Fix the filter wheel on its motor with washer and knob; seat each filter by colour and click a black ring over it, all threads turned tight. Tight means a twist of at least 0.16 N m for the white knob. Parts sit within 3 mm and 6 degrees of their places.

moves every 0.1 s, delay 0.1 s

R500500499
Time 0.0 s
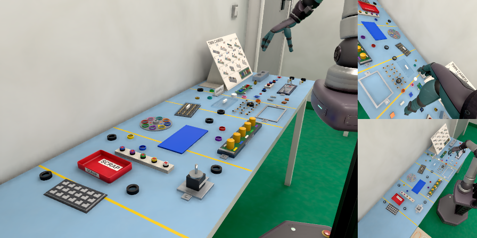C524 R612559578500600500402500520096t515488623i521606624m504606625r487607622l472604602e641463500

R500497499
R500490499e500491500
R500481499e500482500
R500477499e500476501
R500480499e500479501
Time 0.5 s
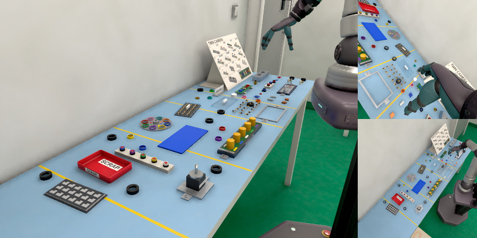C524 R612556578500600500402500520096t515488623i521606624m504606625r487607622l472604602e640461500

hold
hold
hold
hold
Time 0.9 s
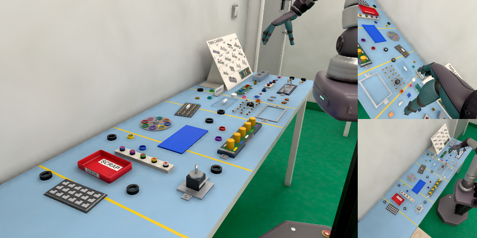C524 R612552578500600500402500520096t515488623i521606624m504606625r487607622l472604602e641455500

hold
Rr500498500
Ri501500500m501500500r500475500l501490505
Ri502500500m502500500r501445484l504460505
Ri502500500r502441459l507438483
Rr503462446l506448457
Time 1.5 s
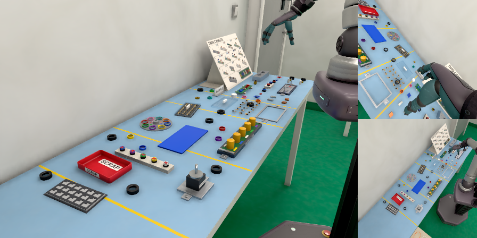C524 R612552578500600500402500520096t515488623i522605624m505606625r488578620l473590608e640455500

Rr501487462l503476456
Rr501499484l500497473
Rr500500496l500500493
R499501499t500506501i501491501m500493500l500501496
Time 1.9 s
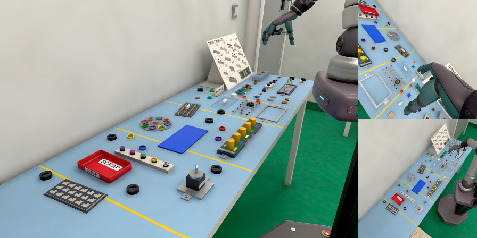C524 R612552578500600500402500520096t515488623i523606624m506606625r490540568l478538563e640455500

R492505496500499500500t500512501i500485501m500488500r500500499
R481512492500497500500t500513501i500486501m500488500
R466521486500494500500t500513500i500489500m500488500
R454529481500492500500t500512500i500489500m500488500
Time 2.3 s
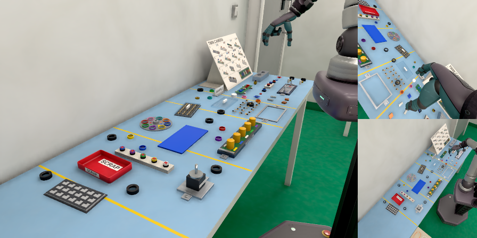C524 R610553577500600500402500519080t515499624i523592626m506596625r490540566l478539560e640456501

R443535476500490500500t500513500i500490500m501488500
R437538473500489500500t500513500i500489500m501488500
R433538471501489500500t500511500i500495500m500489500
R432536471501489500500t500503500i500495500m500495500
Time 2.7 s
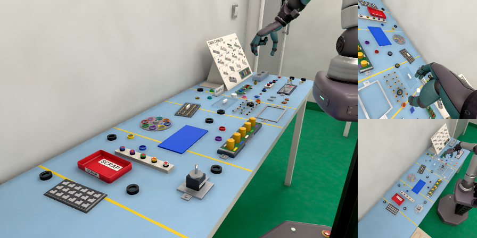C524 R593564571500600500400500508051t515514624i523579626m507581625r490540566l478539560e637458505

R431534471501489500500t500502500i500497500m500496500
R430532470500488501500t500503499i500496499m500498499
R429530470500488501500t501517496i499491498m500491497r500500498l501500498
R428528470500488501500t500507499i500496499m500496499r500500499l501500500
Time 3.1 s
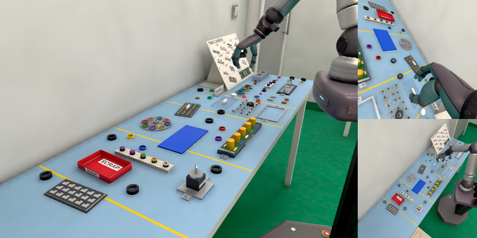C524 R570576562501600500400501495040t515519624i523573625m506574625r490540566l478539560e629462513

R427525469500488500500t501515497i500492499m500492498r500500497l501500498
R427523469500488500500t499491502i501505501m500505502r500500501l500500501
R426520469501488501500
R426518469501488501500m500506502
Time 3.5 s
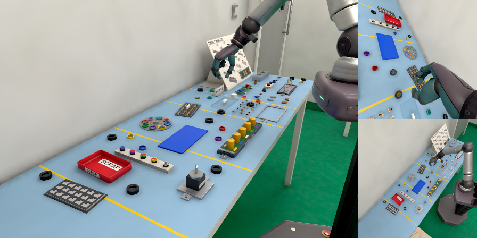C524 R545585552501600499402501481020t516532622i523567624m506567623r490540564l479539558e617469521

R426515468501487501500
R425512468500487501500
R425509468500487501500
R425507468500488500500
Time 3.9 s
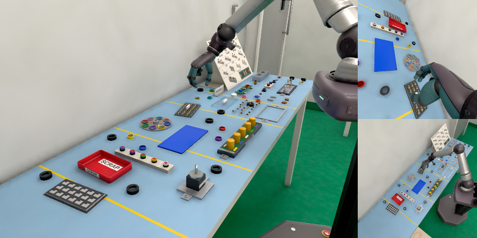C524 R520590543500600500406500467038t515520624i524573625m506573625r490540566l479539559e601478523

R425505468500488500500e444533484
R425506468500488500500e444538481
R428514469500488501500
R436524472501489501500
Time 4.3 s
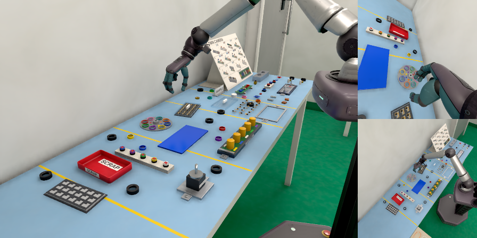C524 R495593533501600500411501454038t515520624i524573625m506573625r490540566l479539559e582489519

R454535480501492501500
R472540488
R488535494500498501500
R496526497
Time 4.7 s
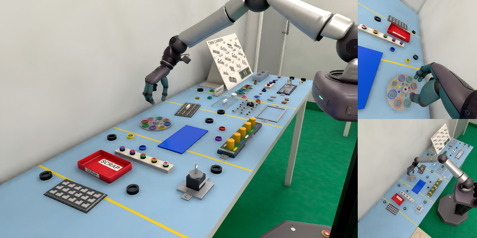C524 R477603526501600500416501445038t515520624i524573625m506573625r490540566l479539559e568506516

R500514499
R501506500
hold
hold
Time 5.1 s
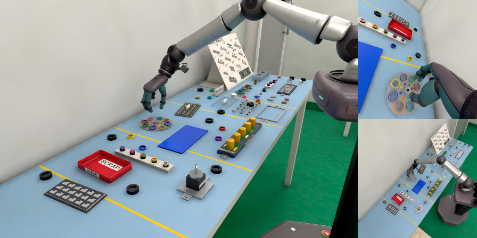C524 R476610525500600500417500445038t515520624i524573625m506573625r490540566l479539559e567511516

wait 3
R502498499
hold
hold
R501499500
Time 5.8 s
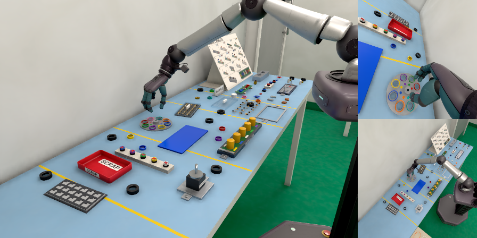C524 R476609525500600500417500445038t515520624i524573625m506573625r490540566l479539559e567511516

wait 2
R501501500
R499511502
R498523504
R498533504
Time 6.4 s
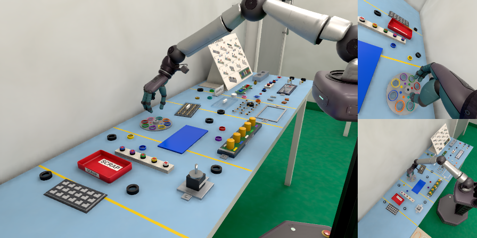C524 R476611526500600500417500445038t515520624i524573625m506573625r490540566l479539559e567512517

R499535502
R500530500
R501522500
R501514500
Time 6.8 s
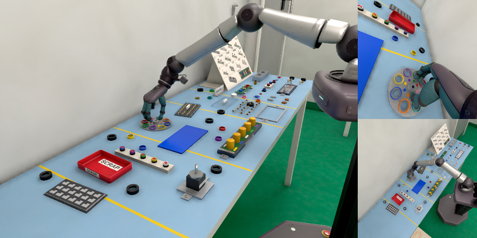C524 R475622526500600500417500445038t515520624i524573625m506573625r490540566l479539559e565521517

R501508500
R501504500
hold
hold
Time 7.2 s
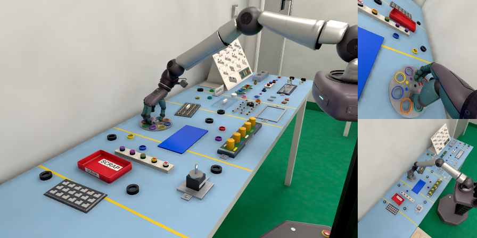C524 R475625526500600500417500445038t515520624i524573625m506573625r490540566l479539559e564524518

R501501499t500505500i500496500m500495500
R501499499
Ri500495500m500495500
R502499499t500505500i500496500m500495500
Rt500504500i500496500m500495500
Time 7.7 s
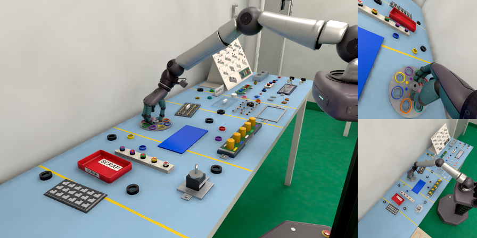C524 R475625526500600500417500445030t515523624i524569625m506568625r490540566l479539559e564524518

Rt500504500i500495500m500495500
Rt500504500i500496500m500495500
Rt500505500i500495500m500495500
Rt501500500i500495500m500499500
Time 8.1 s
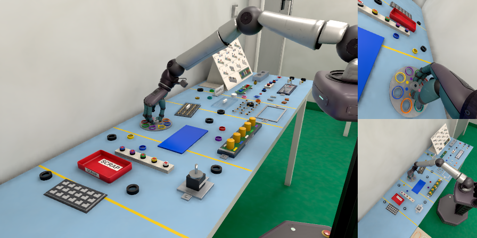C524 R475625526500600500417500445021t515527624i524564625m506563625r490540566l479539559e564524518

Rt501506498i499498499m500497498
Rt502520494i498492497m499491496r500500498l500500498
R501498500t504532488i497487495m499485493r500500497
R501488500t504535485i498484494m499484492l501500497
R501476500i498483494m499483492r500500497
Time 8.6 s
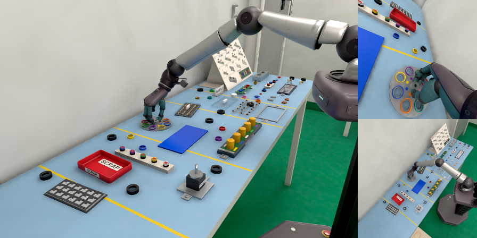C524 R475625526500600500417500445016t515530624i523562625m506560625r490540564l478539558e564524518

R500460500t504533486i497482493r500500497l501501498
R501448499l501500498
R502442495500502500500r500500497l500500498
R505442488500506500500
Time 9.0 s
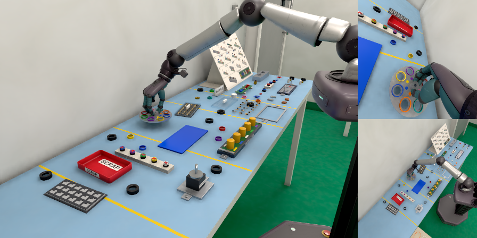C524 R475612526500600500417500445016t515530624i523562625m506560625r490540561l479540555e566516517

R511448470500514500500r500501497l500500498e513437476
R517456451500524500500
R523470435500532499500t503533486l500501498
R527483428500536499500r499501498
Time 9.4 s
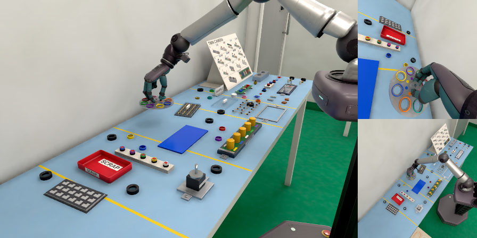C524 R478596516500600500408500460016t515530624i523562625m506560625r490541558l479540553e570496511

R529494427500537499500
R528498428500536500500
R525499436501533500500r500502499l500501499
R521499445501529500500
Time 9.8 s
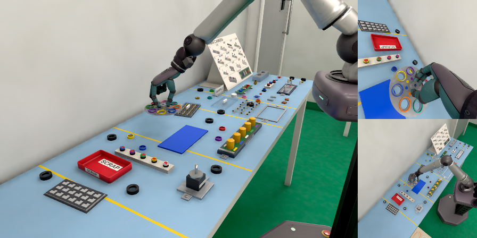C524 R486594492501600500400501501016t515530624i523562625m506560625r490541556l478541552e573478489

R518499453501525500500
R517498456500523500500e508505396
R516498457500522500500e515514393
R516498457500522500500e521525391
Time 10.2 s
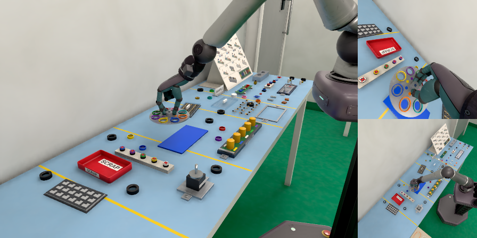C524 R492594475501600500405501530016t515530624i523562625m506560625r490543556l478542551e573474456

R516498456501523500500t502532486m500484492e528535392
R517498450501526500500e539547391
R520497443501529500500e549560394
R523497435501533501500e558569402
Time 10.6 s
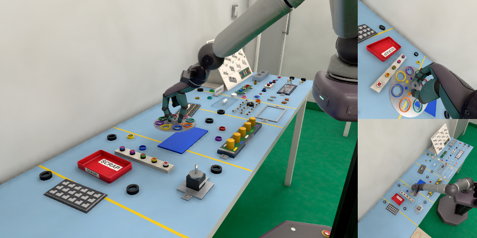C524 R497594460501600499416501554016t515530624i523562625m508560625r490543556l478542551e581483422

R525497428501536501500e559573418
R527499425501538500500e553570438
R527501425501539500500e540561458
R526506431501536499500e527549474
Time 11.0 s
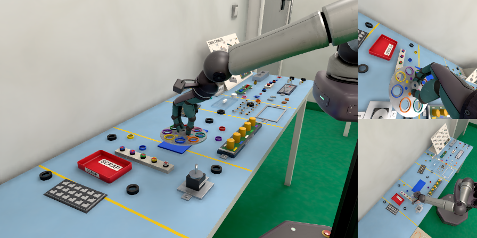C524 R505593437500600499444501583016t514530624i523562625m508560625r490543556l478542551e599505393

R522512443501530499500
R517517460501522499500
R510520478
R505517492
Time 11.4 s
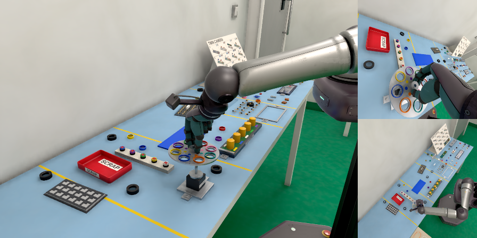C524 R511597418499600500474499597016t514530624i523562625m508560625r490543556l478542551e606519386

hold
R502504501
hold
hold
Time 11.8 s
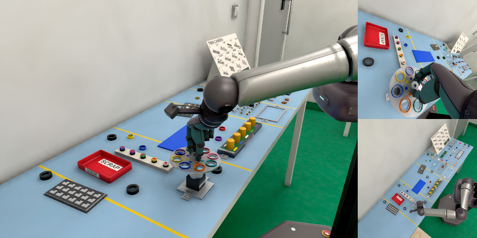C524 R511600417500600500476500597016t514530624i523562625m508560625r490543556l478542551e605522385

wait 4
R501498502
hold
Rt505532486i498483493m497483491
R501499501
hold
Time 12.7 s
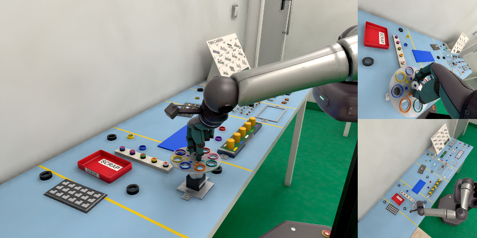C524 R511601417500600500476500597015t514531624i524562625m507560625r490543556l478542551e605522385

Rm500485492
hold
R502502500500500501500
R504505500500500502500
